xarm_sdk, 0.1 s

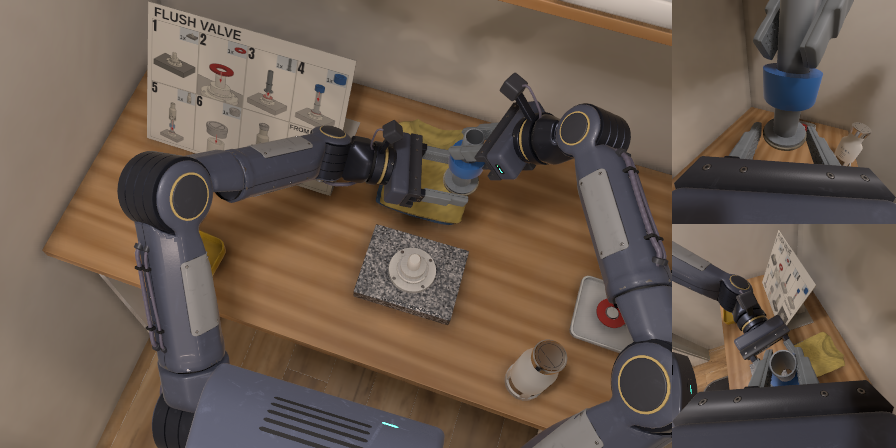R 556 -26 395, 18 67 -72, 96 -26 0, 29. L 553 -34 290, 25 -93 -26, -96 -26 0, 63. Camera -38 -40 1310, 40 15 -91, 34 -94 -1
right.set_servo_cartesian([555.5, -25.6, 395.2, -179.8, -43.9, 74.6])
right.set_gripper_position(227)
left.set_servo_cartesian([552.8, -34.0, 289.6, 178.9, -75.1, -73.7])
left.set_gripper_position(488)

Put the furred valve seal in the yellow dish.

right.set_servo_cartesian([555.4, -25.6, 395.4, -179.9, -44.0, 74.7])
right.set_gripper_position(2)
left.set_servo_cartesian([553.1, -34.4, 290.0, 180.6, -75.0, -75.3])
left.set_gripper_position(449)
